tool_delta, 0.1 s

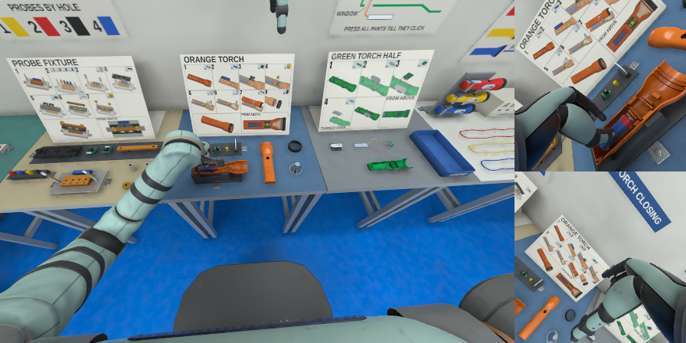R 33 88 361, 0 100 0, -6 0 100, 61, tips 13 -11 103, 13 89 104, 5 37 62. L -163 471 351, -3 100 0, 8 0 -100, 8, tips 13 -24 104, 13 -52 105, 5 -37 62. Base. Head -4 48. Camera 1348, 1 83 56, 100 -1 0

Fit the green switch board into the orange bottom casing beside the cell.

R500499500500500500499t500500500i501500500m500500500 L507472491500483500501t500500500i500499500m500500500 B500500500
